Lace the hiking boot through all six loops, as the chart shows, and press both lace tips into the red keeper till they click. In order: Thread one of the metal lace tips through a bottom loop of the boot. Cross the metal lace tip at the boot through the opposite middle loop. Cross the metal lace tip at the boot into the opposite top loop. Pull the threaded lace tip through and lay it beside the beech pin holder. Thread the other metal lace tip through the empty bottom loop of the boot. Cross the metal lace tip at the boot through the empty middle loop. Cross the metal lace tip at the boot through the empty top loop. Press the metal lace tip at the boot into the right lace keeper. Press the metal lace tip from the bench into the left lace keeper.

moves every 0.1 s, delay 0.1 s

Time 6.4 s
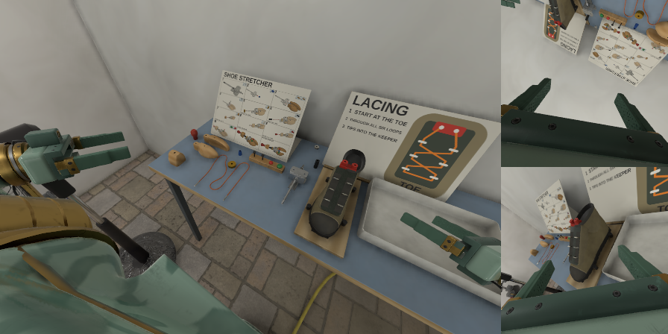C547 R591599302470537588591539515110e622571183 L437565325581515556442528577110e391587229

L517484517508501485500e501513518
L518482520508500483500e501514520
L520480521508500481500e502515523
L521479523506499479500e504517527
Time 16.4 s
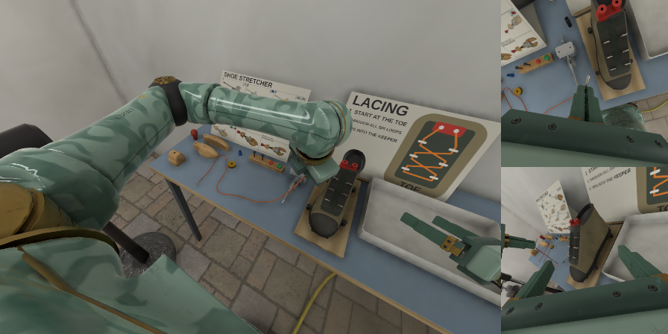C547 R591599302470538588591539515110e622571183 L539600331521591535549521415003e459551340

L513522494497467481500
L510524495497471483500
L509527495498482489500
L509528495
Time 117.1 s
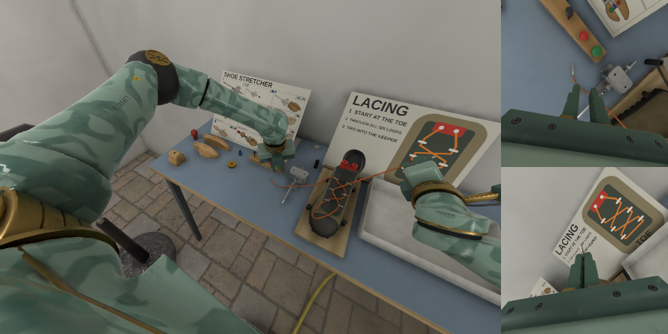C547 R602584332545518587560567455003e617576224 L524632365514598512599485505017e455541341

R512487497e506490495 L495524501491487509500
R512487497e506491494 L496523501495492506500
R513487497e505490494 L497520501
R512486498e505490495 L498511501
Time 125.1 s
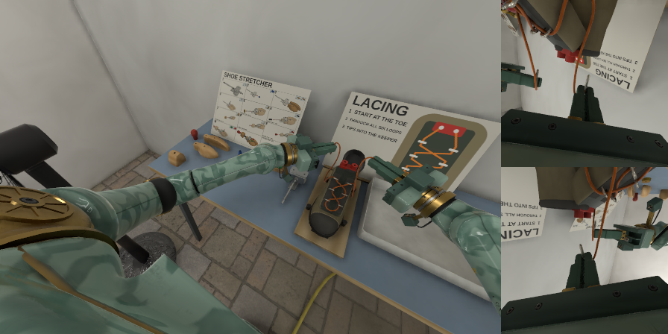C547 R577590338454504589414524454003e601601219 L562596357597500523477499597003e442601317

R482512516495494512500
R485511514 L500500499
R492505506
hold
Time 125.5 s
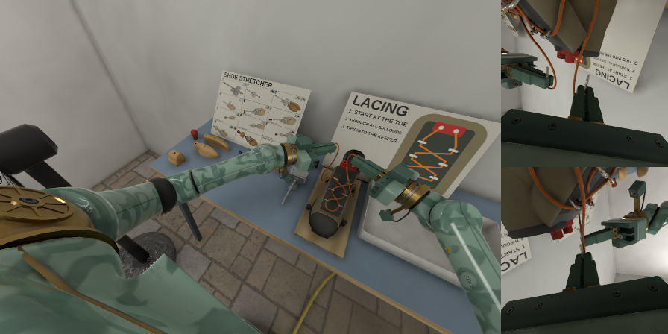C547 R570595344444500583417500444003e595602228 L562596357597500523477499597003e442601317

hold
hold
hold
hold
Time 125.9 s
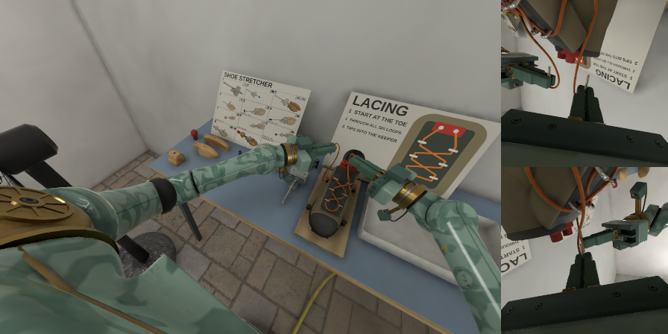C547 R570595345444500583417500444003e595602228 L562596357597500523477499597003e442601317

hold
hold
hold
hold
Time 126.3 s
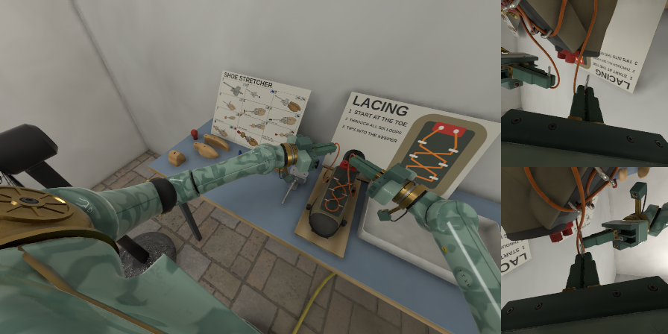C547 R570595345444500583417501444003e595602228 L562596357597500523477499597003e442601317

R501500500
R505501503
R510501507
R512501509
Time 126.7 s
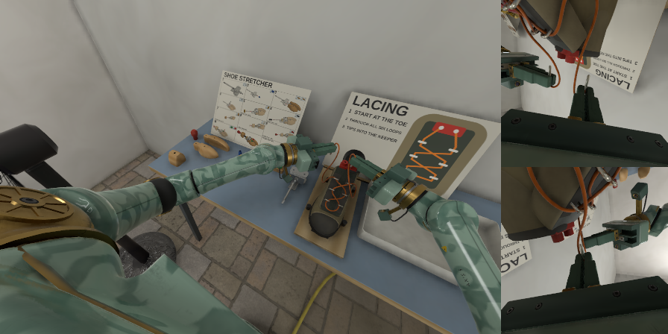C547 R571595345444500583417501444003e595602228 L562596357597500523477499597003e442601317

R512502508
R509503505
R506503503
R503503502
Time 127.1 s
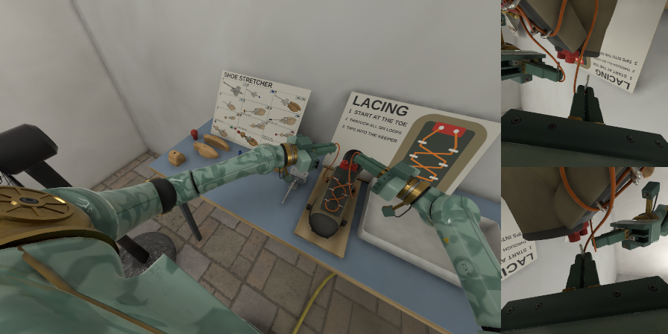C547 R575596348444500583417501444003e594600232 L562597357597501523477499597003e442601317

R501503501
R500504500
R500505499
hold
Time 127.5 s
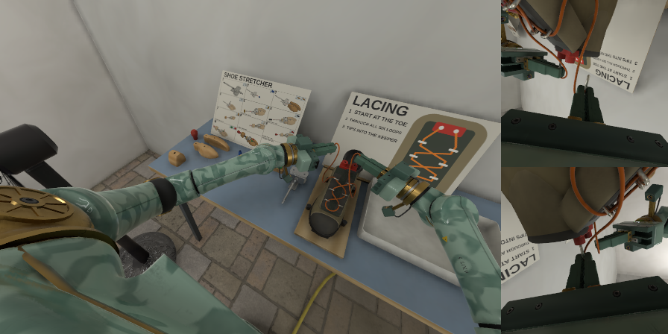C547 R576598349444500583417501444003e593600233 L562596357597500523477499597003e442601317

R500502499499500500500
hold
hold
R500503499
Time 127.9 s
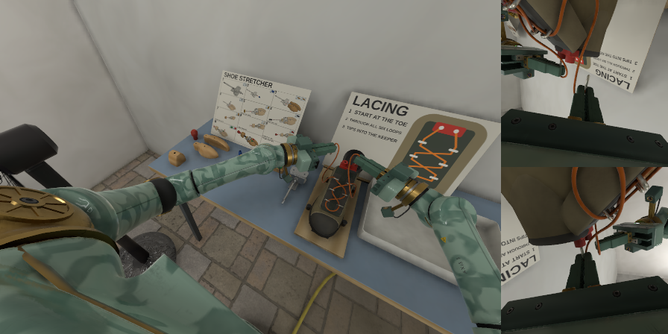C547 R576598349444500583417500444003e593600233 L562596357597500523477499597003e442601317

R500504499
R500506499
R500507499
R500508499
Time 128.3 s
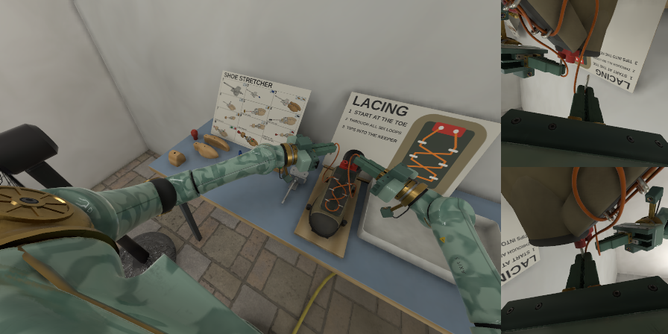C547 R576599349444499583417500444003e593601233 L562596357597500523477499597003e442601317

R500509499
hold
hold
R500503499
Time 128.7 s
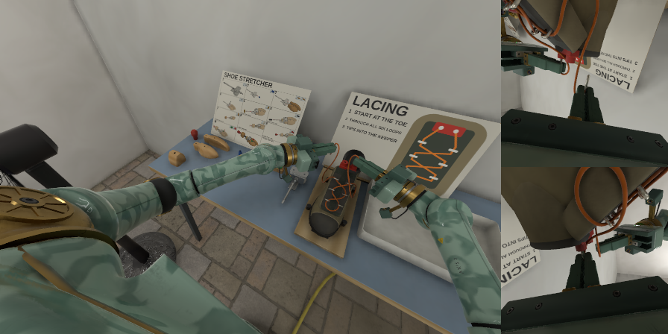C547 R576600349444499583417501444003e592601234 L562596357597500523477499597003e442601317

R500501499499500500511
R500500499
hold
hold
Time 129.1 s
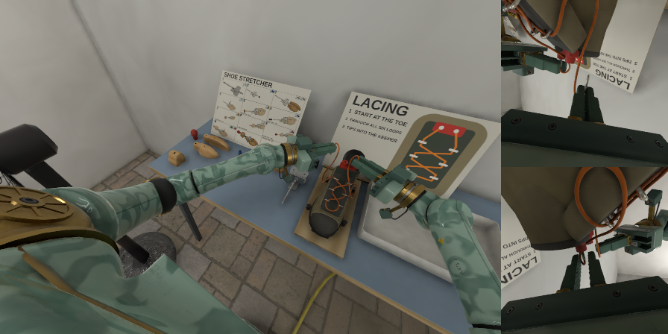C547 R576600349444500583417500444014e592601233 L562596357597501523477499597003e442601317

R501499498
R506498492
R511497485500502500500 L501499498500501500500
R513496485500506500500 L505499492500505500500e500491509
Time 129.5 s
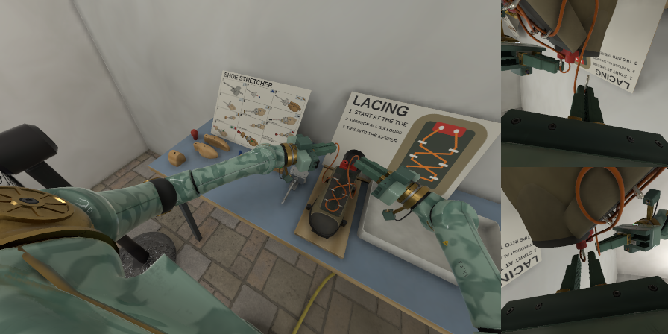C547 R578600347444500583417500444014e593601232 L562596357597500523477500597003e442601317

R513495490500509500500 L509500487500510500500
R513495494500512500500 L511499484500513500500
R512494496500514500500 L513497480500515500500
R511494497500515500500 L515498478500515500500
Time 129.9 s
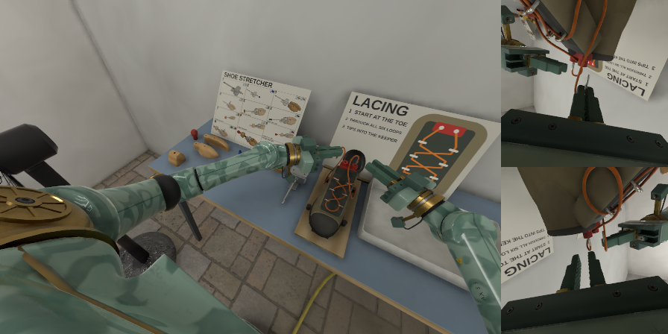C547 R584598343457501590410500457014e596603223 L566596351600500508492500600003e444600319

R512494499500516500500 L515498478500516500500
R509495499501512500500 L511499484500513500500
R504496498 L505499492
hold
